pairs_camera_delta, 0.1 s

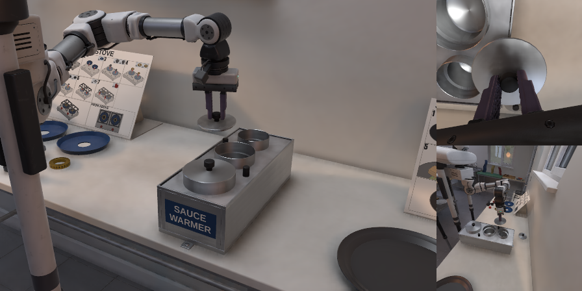R -5 -83 1122, 2 87 49, -99 -6 15, 22. Base. Camera 1445, 2 -91 -41

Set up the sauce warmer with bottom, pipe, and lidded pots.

position x=+25 y=+23 z=-39 rotation rx=+1.3 ry=+8.6 rz=+4.1 grip=-22 | base forward=+0 left=+0 turn_left=+0.0
